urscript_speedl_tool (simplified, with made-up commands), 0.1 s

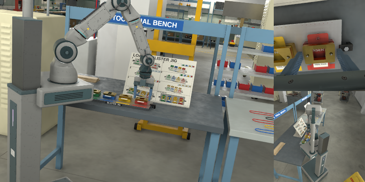R 89 529 1808, -1 100 1, 97 1 -23, 77. Base. Camera 1423, 3 26 96, 99 -11 0

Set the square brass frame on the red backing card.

speedl(in_tool([-0.018, -0.011, -0.129, 0.00, 0.00, 0.00]), a=5)
rq_move(77)
set_base([0.000, 0.000, 0.00])
